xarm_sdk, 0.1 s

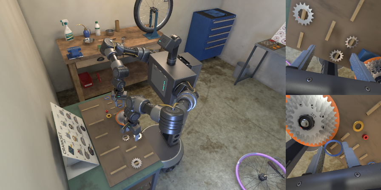R 431 -22 1006, 0 0 -100, 91 -42 0, 41. L 447 255 1007, 0 -1 -100, 27 -96 1, 80. Base. Camera 673 812 1905, -34 -65 -68, -91 42 4
right.set_servo_cartesian([431.3, -22.4, 1006.4, -180.0, 0.3, 65.1])
right.set_gripper_position(313)
left.set_servo_cartesian([446.6, 254.5, 1006.6, 179.6, 0.2, 15.9])
left.set_gripper_position(617)
base.move(0.0, 0.0, 0.0)

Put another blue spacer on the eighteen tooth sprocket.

right.set_servo_cartesian([420.8, 27.8, 1005.6, -180.0, 0.0, 65.1])
right.set_gripper_position(219)
left.set_servo_cartesian([455.1, 309.0, 1004.9, 179.9, 0.0, 16.2])
